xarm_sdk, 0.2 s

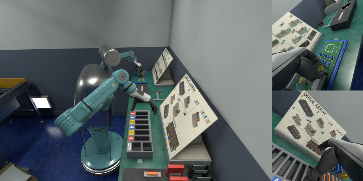R 339 -419 241, 0 0 -100, 94 -35 0, 96, tips 15 -12 123, 21 106 124, 4 106 125. L 476 483 67, -1 0 -100, -77 63 1, 18, tips 16 -30 124, 24 -63 125, 6 -63 126. Base. Camera 221 -966 701, 13 85 -52, 99 -17 -3
right.set_servo_cartesian([338.9, -419.3, 240.9, 179.9, 0.0, 69.6])
right.set_gripper_position(850)
right.move_thumb(15.0, -12.0, 123.1)
right.move_index(21.2, 105.7, 124.2)
right.move_middle(4.0, 106.3, 125.3)
left.set_servo_cartesian([476.1, 483.3, 67.0, 179.3, -0.3, -129.3])
left.set_gripper_position(164)
left.move_thumb(15.8, -29.8, 124.2)
left.move_index(23.8, -63.1, 125.5)
left.move_middle(6.2, -63.5, 125.8)
base.move(0.0, 0.0, 0.0)

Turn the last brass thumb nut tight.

right.set_servo_cartesian([339.2, -419.4, 240.7, 179.9, 0.0, 69.6])
right.move_index(21.2, 105.6, 124.3)
left.set_servo_cartesian([476.9, 482.8, 67.0, 179.5, -0.3, -101.5])
left.set_gripper_position(193)
left.move_thumb(15.8, -28.4, 124.3)
left.move_index(23.9, -64.6, 125.5)
left.move_middle(6.2, -64.5, 125.9)
base.move(0.1, 0.0, 0.0)
